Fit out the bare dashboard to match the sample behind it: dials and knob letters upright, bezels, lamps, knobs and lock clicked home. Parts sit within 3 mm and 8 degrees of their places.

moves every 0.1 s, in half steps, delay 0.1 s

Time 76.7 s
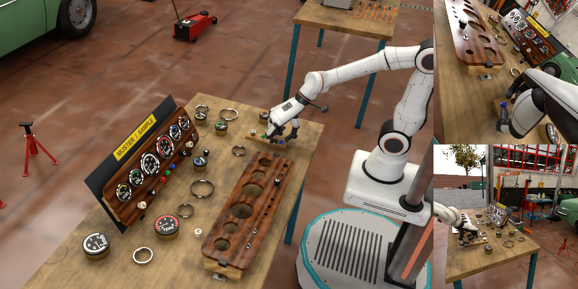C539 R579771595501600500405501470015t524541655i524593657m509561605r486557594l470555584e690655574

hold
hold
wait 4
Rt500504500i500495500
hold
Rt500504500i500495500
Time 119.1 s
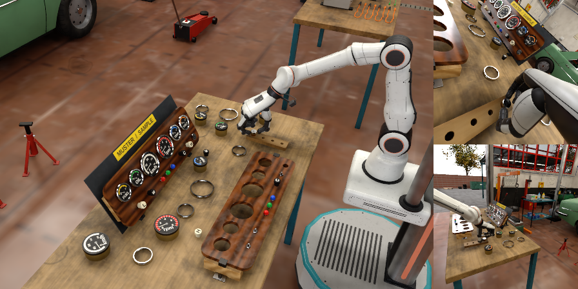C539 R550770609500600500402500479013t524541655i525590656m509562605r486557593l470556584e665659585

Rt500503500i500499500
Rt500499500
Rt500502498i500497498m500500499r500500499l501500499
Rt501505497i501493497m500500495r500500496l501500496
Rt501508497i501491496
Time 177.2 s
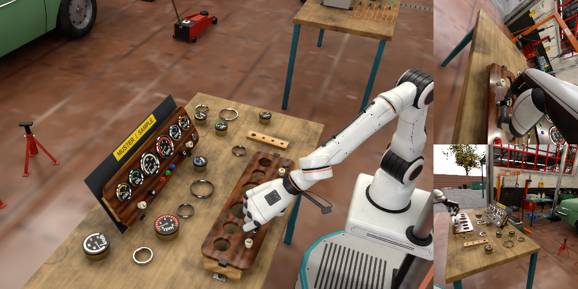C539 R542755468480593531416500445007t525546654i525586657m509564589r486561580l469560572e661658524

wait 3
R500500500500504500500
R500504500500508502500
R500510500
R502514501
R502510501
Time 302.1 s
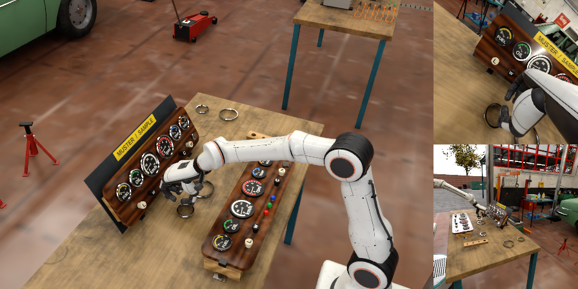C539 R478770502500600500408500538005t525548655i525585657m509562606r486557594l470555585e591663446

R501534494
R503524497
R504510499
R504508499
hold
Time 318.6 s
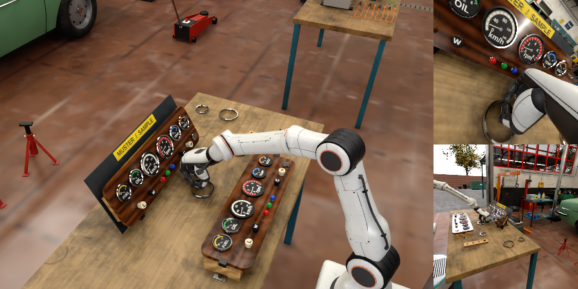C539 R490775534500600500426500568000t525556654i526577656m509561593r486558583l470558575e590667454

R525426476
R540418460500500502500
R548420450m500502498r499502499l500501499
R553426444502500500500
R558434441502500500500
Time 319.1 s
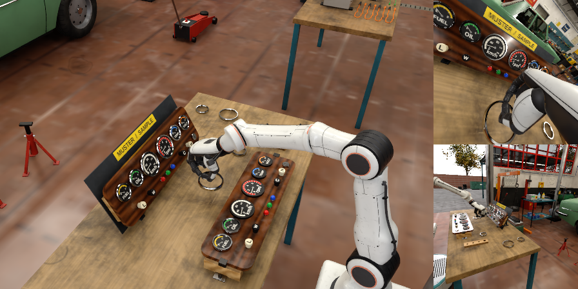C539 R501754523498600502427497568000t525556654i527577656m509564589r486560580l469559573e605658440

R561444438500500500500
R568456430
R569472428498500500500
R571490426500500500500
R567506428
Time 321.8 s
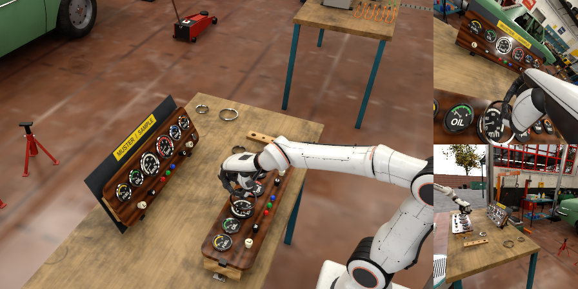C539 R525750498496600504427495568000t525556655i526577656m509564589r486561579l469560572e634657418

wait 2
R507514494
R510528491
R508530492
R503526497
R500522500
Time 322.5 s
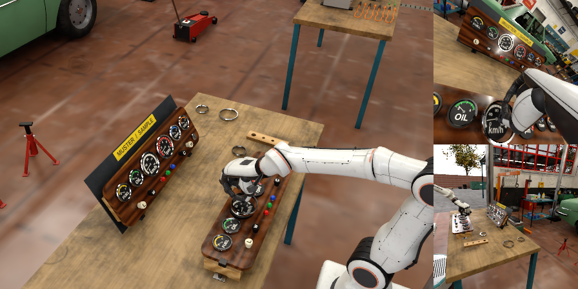C539 R527755496496600504427495568000t525556655i526577656m509564589r486561579l469560572e634657418

R499520502
R494510508
R490504511
R494498508
hold
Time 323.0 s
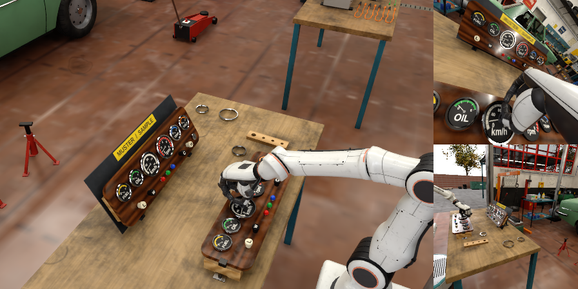C539 R525759498497600503427495568000t525556655i526577656m509564589r486561579l469560572e631656420

R500498500500500502500
hold
hold
hold
R500498502t500505498i501495497
R500496502t500499500i500499500
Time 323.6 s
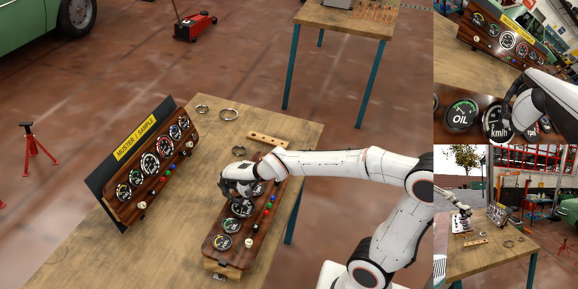C539 R525759498496600504427495568000t525555655i526576656m509564589r486561579l469560572e631656420

R500496500i500501500
R500496500t500499500i500502500
R500490500t500499499i500503499
R502482500t500498499
R503480497t500492499i499509500m500498507r500499502l500500503
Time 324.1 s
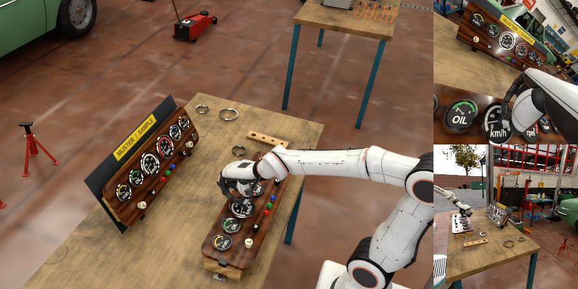C539 R525757498496600504427494568000t525553655i526579656m509564589r486561579l469560572e632656419

R505480495t499487500i498513501m500497510r500497509l501497507
R508484492500500498500t499484500i498517500m500497511r500498506l502495507
R513488487497500497500t497483506i497517505m499500509r500499504l501497507
R515492484t495484514i497517515r500498505l500500504
R515494484498500499500t497487517i498510515m500501504l500501504
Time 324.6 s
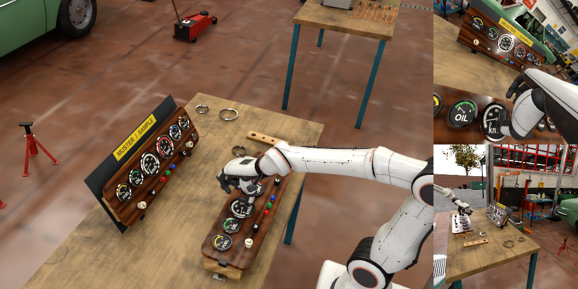C539 R527753495497600503427496568027t523533658i523601660m509561603r486558587l470555581e636657416

R515496484t498489512r500498504
R517496484497500497500t499497505i500503504m500500501r500500503
R517494484r500501502l501499501
R515496484497498497500t501498501r500501502
R511500487t502500500
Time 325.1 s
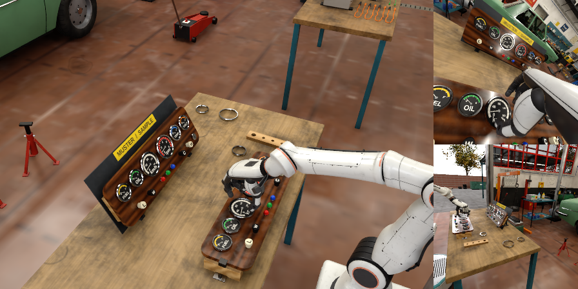C539 R532752491499600501427498568043t519522673i521611674m509562605r486557593l470556584e640658413

R506508492498500499500t502501499
R501516496
R500520500t498501499
R500514502
Rt501502500
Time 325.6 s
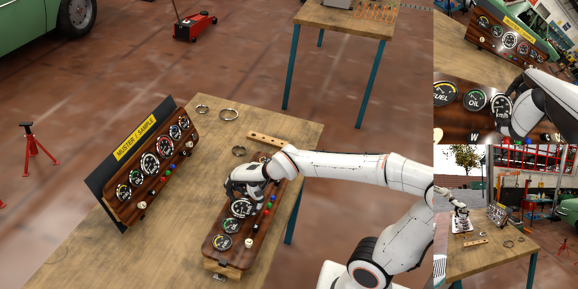C539 R532754489499600500426499568042t521522673i522610674m509562605r486557594l470555585e640658413

Rt501503500
Rt499502499
Rt500503498
Rt497505498i500501501
R502512500t499505498
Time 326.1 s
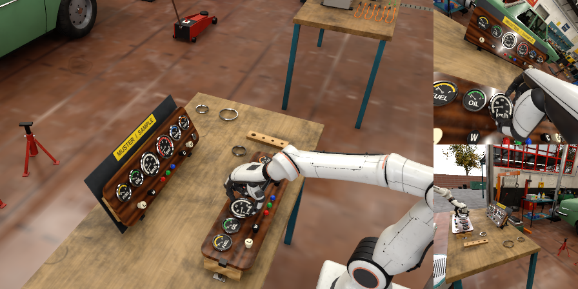C539 R532754489498600501426498568040t520525671i522611674m509562605r486557594l470555585e641658413

R502520500t499506498
R500528500
R500536500t501506497
R500542500
Rt502507497i500502502
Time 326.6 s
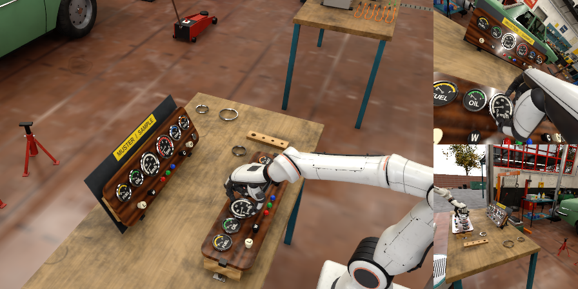C539 R532754489497600502426496568040t520525671i521610673m509562605r486557594l470555585e641658413

R500540502
Ri500502503
Rt503507498
hold
R502542500i499504502
R502540500t504505500i499507505
R502522500t504502505i499509506
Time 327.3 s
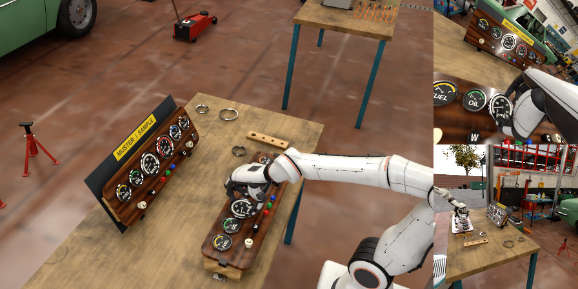C539 R532754489496600503426495567040t520524671i521609674m509562605r486557594l470555585e641658413

R502504500t504502505
R500494502t503500505i500512503
R499478502t498496502i501504500
R500480502t498505499i501502499m500500499r500500499l500500499
Rt499520496i502485498m500500496r500500496l501500496
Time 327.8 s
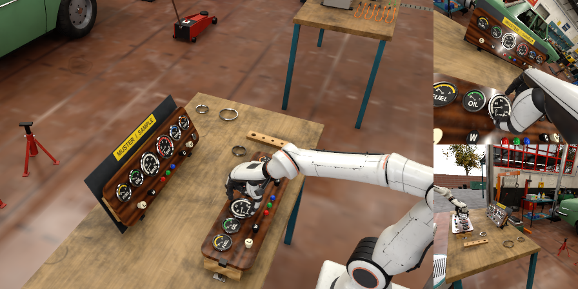C539 R532751489499600500426499568045t523524677i521619680m509562605r486557594l470555585e641659413

Rt499494499i500510498m500500501r500501500l500501500
R500500500i499507499m500500502r500500502l500500501
R501498504t499485501i499505499
R500496527500498500500t500499494i500490499
R498496554500496500500t501509485i500489497
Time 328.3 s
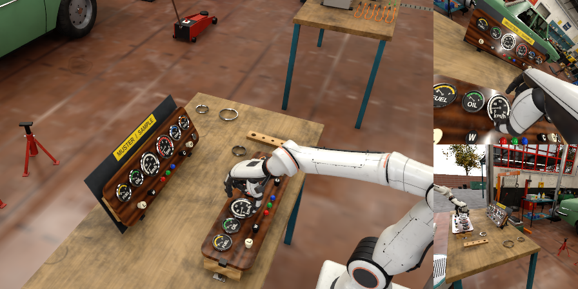C539 R533750490500600500426500567049t522521676i521620678m509562606r486557594l470555584e640658413

R497494581500492500500t501510480i500488487
R496492597500490500500t500502492i502487479
R498490605500490500500t501503493i502490483
R498492603500492500500t501508496i502491491
R498494603502492501500t501512495i501490498
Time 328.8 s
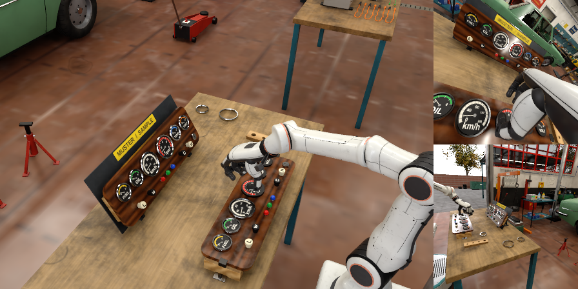C539 R531748515500600499421501561028t523531658i523600657m509562606r486557594l470555584e623655425

R498498603502490501500i502488500
R498502605502490501500i501490500
R498508603502492501500t501503500i501495500
R497516601502492501500t501506500i500497500
R497522599502492501500t501502499i501494498m500500498r500501498l501500499
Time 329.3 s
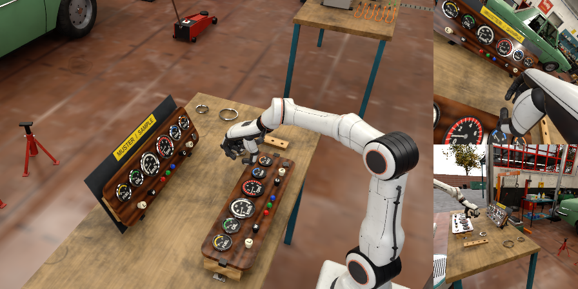C539 R530749544500600499415501553010t524543655i525587657m509562605r486557594l470555584e610659448

R496528597502492501500t500499500i500499500m500501500r500501500l501500500
R496532597502490501500t500502500m500500501
R496536597502490501500t500505498i500496498m500500499r499500499l500500499
R498536595502492501500t500502500i500501500m500500501r499500500l500500501
R498536595502492501500t500501501
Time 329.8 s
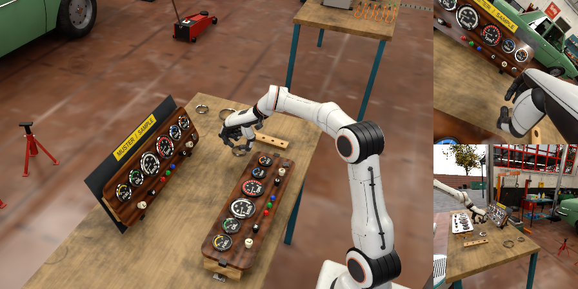C539 R529758571501600499410501544003t525548653i526583655m509561604r486557593l470555584e602671473

R497534589502492501500r500500501l500500501
R498528570502494501500
R499518548502496501500
R499506523
R499500506
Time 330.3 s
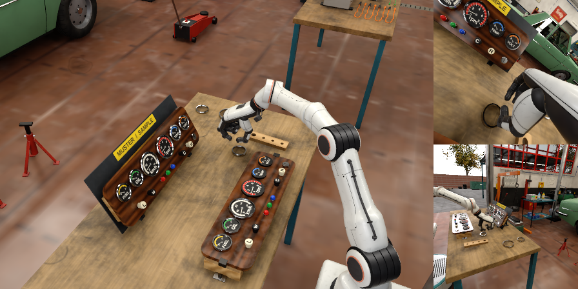C539 R528765591501600499408501538005t525547655i526586656m509562606r486557594l470555585e598686489

hold
hold
hold
hold
R499496496
R499494494
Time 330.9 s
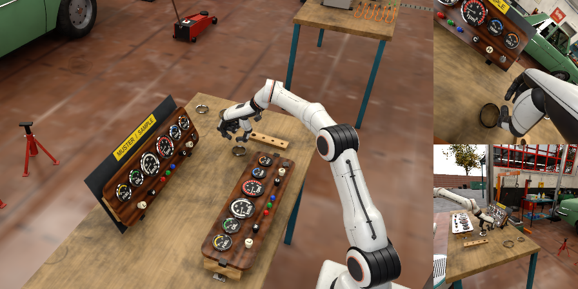C539 R528766592500600500408500539005t525547655i526586656m509562606r486557594l470555585e598686489

hold
hold
hold
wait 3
R501512487
R499528478
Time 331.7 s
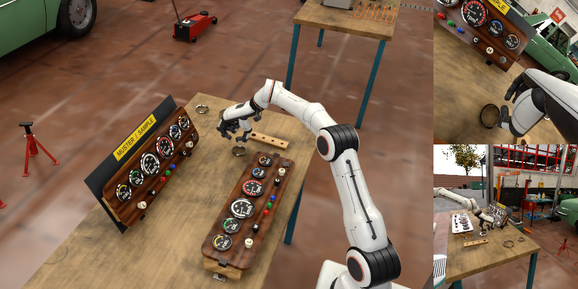C539 R528766591500600500408500539005t525547655i526586656m509562606r486557594l470555585e598685488

R496538476
R498536484
R500532490
R501522496
R501510498
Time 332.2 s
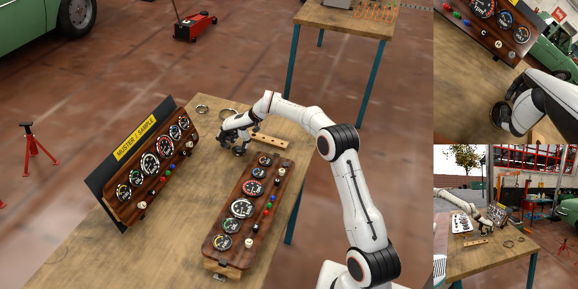C539 R527775587500600500408501539004t525548655i526586656m509562606r486557594l470555585e598684487

hold
Ri499500501
hold
hold
Rt500505500i500496501
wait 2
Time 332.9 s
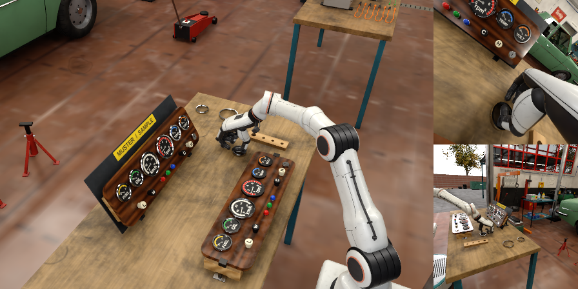C539 R527776587500600500408500539000t525552655i526582656m509562606r486557594l470555585e598684487

Rt500503500i500496501
Rt500503500
Ri500496501
Rt500499500i500501501
Rt500501499i500499500m500500499r500500499l501500499
R503504497500498500500t500503498i500497499m500500495r500500496l501500496
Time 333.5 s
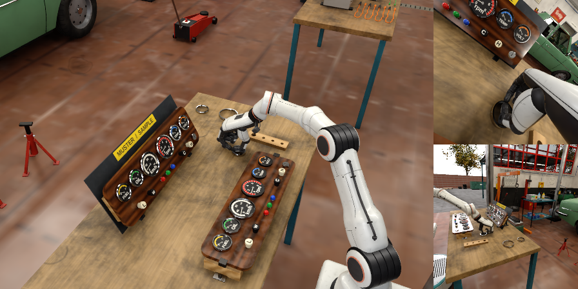C539 R527776587500600500408500539000t525554655i526579656m509562606r486557594l470555585e598684487

Rt501505497i501496498
Rm500500495r500500496l501501496
Rt501505498i501496499m500500495r500500496l501501496
Rr500500496
Rm500500496r500501496l500501497
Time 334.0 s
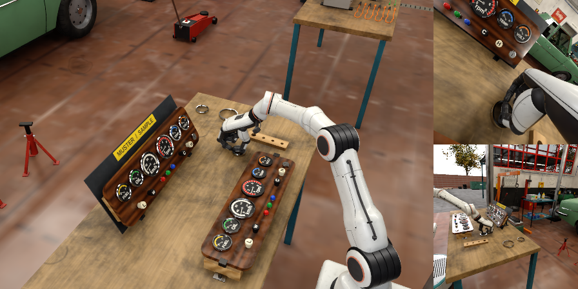C539 R527776588500600500408500538000t525555654i527578655m509562597r486557587l470556578e598684487

Rm500500496r500501496l500501497
R501490496
R502466491m500500496r500501496l500501497
R507442478
R516428455503500503500t500505498i500495498m500501497r499501497l500501498
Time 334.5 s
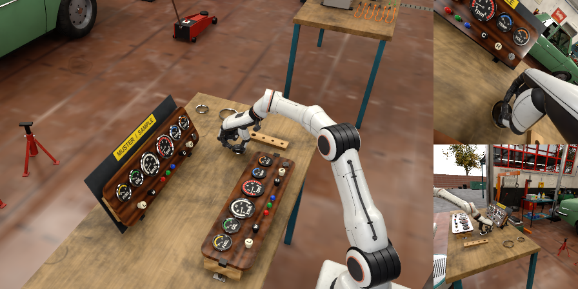C539 R528770585500600500408500538000t525555654i527578656m509562592r486558582l469558574e599681485

R524430435503500505500
R527434424501500506500m500502498r499502498l500501499
R528444417501500504500
R529452413501500504500
R530460409499500506500
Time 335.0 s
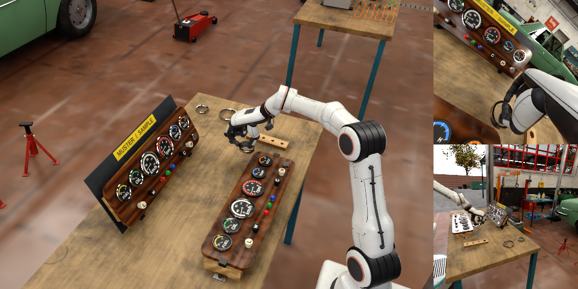C539 R535753565494600504408493539000t524555654i526578656m509564589r485560580l469559573e608664462

R532472408499498504500
R533484404499498504500
R533496404499500504500
R527512424499500504500
R516526455
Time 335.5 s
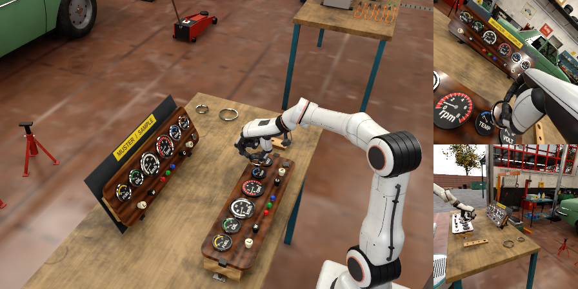C539 R543751541488599506409487539000t524555654i526577656m509564589r485560580l469560572e617656439

R506526482
R501514496
hold
hold
hold
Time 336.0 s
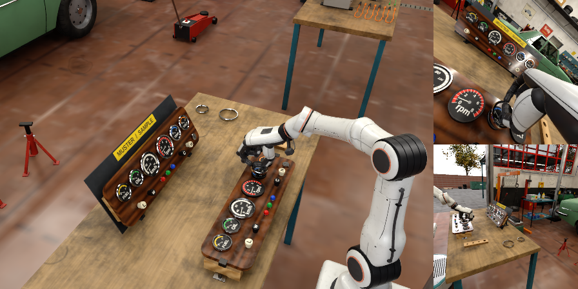C539 R543754539488599505409487538000t524555654i526577656m509564589r485560580l469560572e618656439

hold
R502500500
hold
R502500500
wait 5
R504510499
R506518499
R503518497
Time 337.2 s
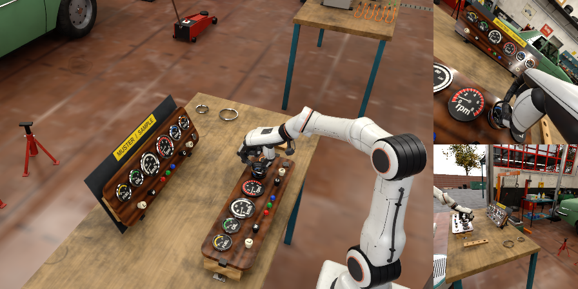C539 R544756539488599505409488538000t524555654i526577656m509564589r485560580l469560572e617657440

R500514498
R494506501
R492500502
R496498501t501505499i501495497r500502499
hold
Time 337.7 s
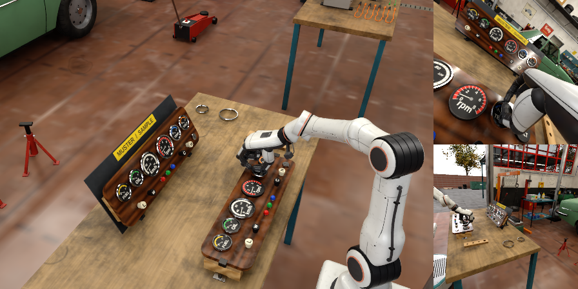C539 R543759539488599505408488538000t524555654i526577656m509564589r485560580l469560572e617657441

hold
hold
Rt501503499i501498499
R500494500t500500499i500499500
R502488500500500498500t500499500i500501500
R507482496t500498500i500502500
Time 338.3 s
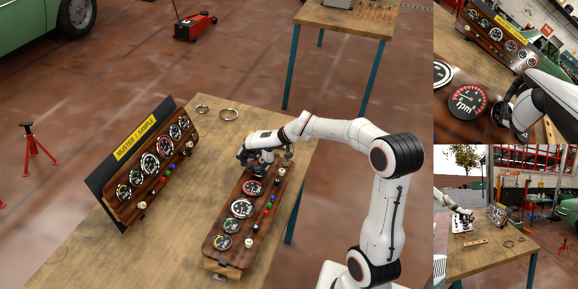C539 R543758540489599505408488538000t525554655i526577656m509564589r486561579l469560572e617657441

R514484490497500495500t500498500i500503500
R522492489495500489500t500497500i499503500
R526496488495500487500t500492499i499508500m500498506r500498505l501497503
R525498486495500487500t500488499i498513500m500497510l500498504
R517504492496500491500t499486501i498515500m500497511r500497510l501497508
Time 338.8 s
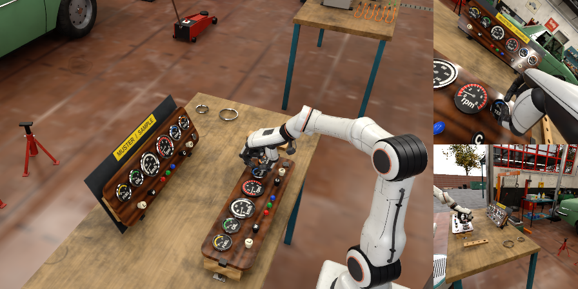C539 R549756537496600502408496539005t524547655i526584656m509563592r486560582l469558574e618656437

R505512497497498495500m500500509r500499506l501500505
R500518498t499496500m500501506r500500505l501500503
R500518498r500500503l501500502
R500512498t500500499m500500502r500500503l500500502
Rr500500503l500500502
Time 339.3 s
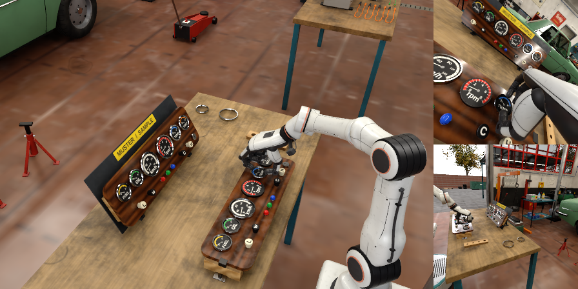C539 R550758536500600500408500538022t523536654i524597655m509562604r486558590l470556581e617656439

Ri500501501r500499502l500500502
Rt501501500i500501502r500499502
Rl501499502
hold
R501510498i499501502
R501518498
R501526498t501501501i499502503
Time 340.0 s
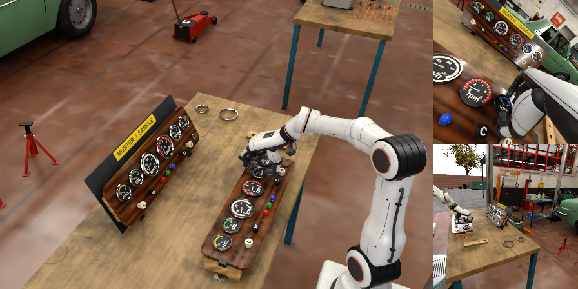C539 R550759536499600500408499538022t524536654i524596655m509562605r486557594l470555584e617656439

R501532498t501502501
R501538498
hold
Rt501503502i499504504
hold
R501538498i499504505
Rt501504503
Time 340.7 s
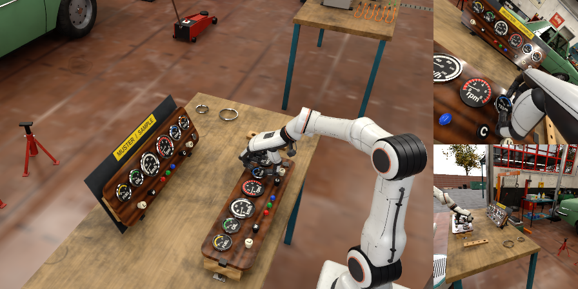C539 R550759536499600501408498538022t524535654i524596655m509562605r486557594l470555584e617656440

Ri498505506
R501536498t500501503i498508505
R501520498i498509505
R501502498t500500502i498510505
R500486498t500498502i498510505
R498476500i498510504
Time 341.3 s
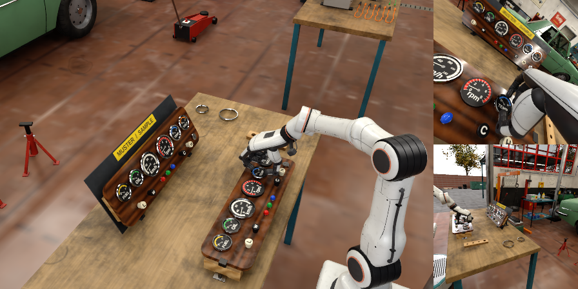C539 R550757536499600500407499538025t524536656i523603660m509562605r486557594l470555584e618657438

R500480500t500498499i500501499
Rt500498498i501495496
Ri501494496
R500500500
R502498500i501498499
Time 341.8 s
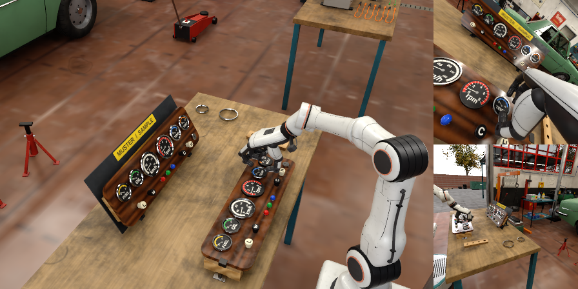C539 R550755536500600500408500538027t524533655i523601657m509562605r486557594l470555584e618656438

R511490504500496500500t500503500i501495500
R521482509500490500500
R526486512500478500500t500502500i499500500
R526494512500468500500t500505499i500498499m500500499r500500499l500500499
R526502514498464500500t500501500i500499500m499500501r500499500l501500500
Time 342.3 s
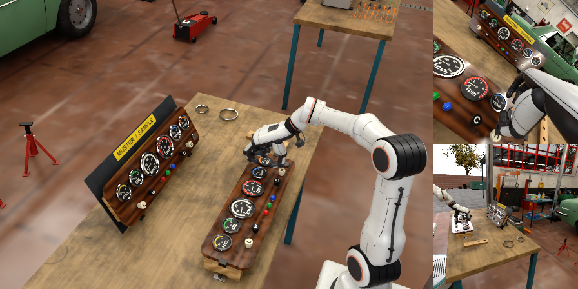C539 R555752539500600501403500523022t524536655i524597656m509562605r486557594l470555584e618657442

R530504515498464500500t500502499i500496499m499500500r500500499
R532506515498464499500t501505498i501493498m500500496r500500496l500501497
R535506516498462499500t501500500i500500501m500500501r500501500l500500501
R535506516498462499500t500499501m500500502r500500501l500500501
R535506516498464500500
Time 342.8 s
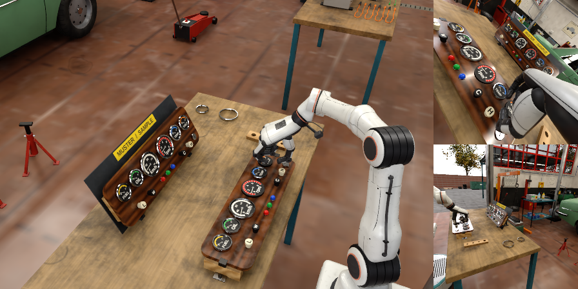C539 R564753543500600501401500488017t524539654i524594657m509561605r486557593l470556584e616660455

R535506516498464500500i500501500
R535506518498462499500
R535506516498464499500
R532508515498466499500
R528506512500472498500
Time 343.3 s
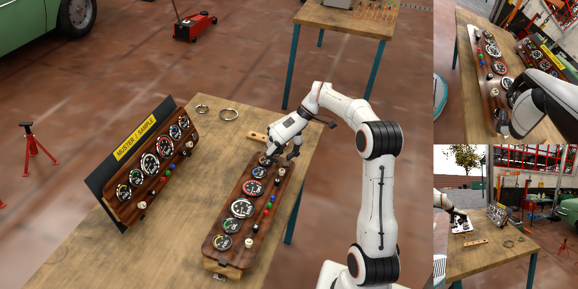C539 R573755548499600501411499455019t524538655i524595657m509561606r486557593l470556584e616666469

R519504510500480498500
R509500504
hold
hold
R500500498500500498500
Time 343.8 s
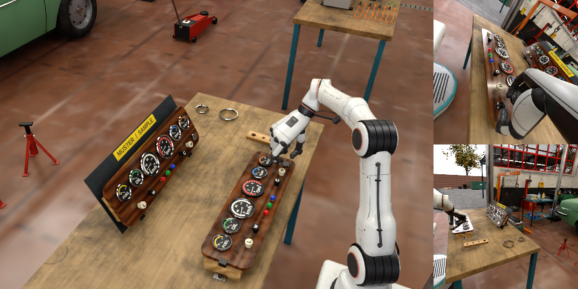C539 R576755550499600500415500447019t524538655i524595657m509561606r486557593l470556584e616668472

hold
hold
hold
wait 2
R501510496500498500500
R501524496
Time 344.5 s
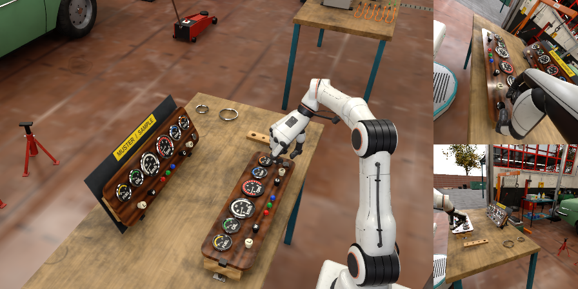C539 R576756549500600500416500446019t524538655i524595657m509561606r486557593l470556584e616669472

R501530498
R501524498
R501514498
hold
hold
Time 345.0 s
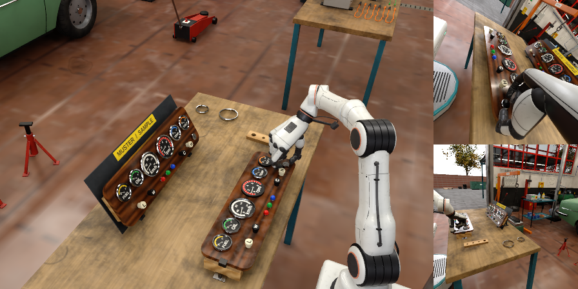C539 R576762549500600500416500446019t524538655i524595656m509561606r486557593l470556584e616669474

Rt500506500i500495500
hold
hold
Ri501495500
R500500498t500496500
Ri500496501
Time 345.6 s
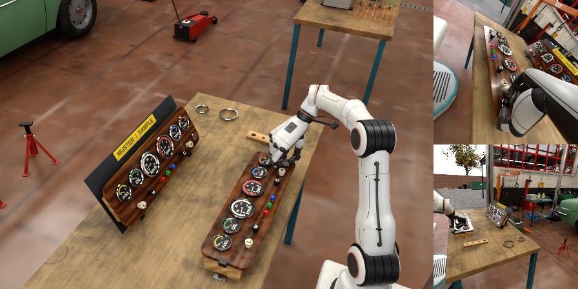C539 R576762549500600500416500446011t524543655i525589656m509561605r486557593l470556584e616669474

Rt501501499i500499499m500501500
Rt501509497i501494497m500500496r500500497l500500497
Rt502514495i502489494m500499495r500500496l501500496
Rt501513496i502488495m500500495r500500496l501501496
Rt501513496i502487495m500500495r500500496l501501496
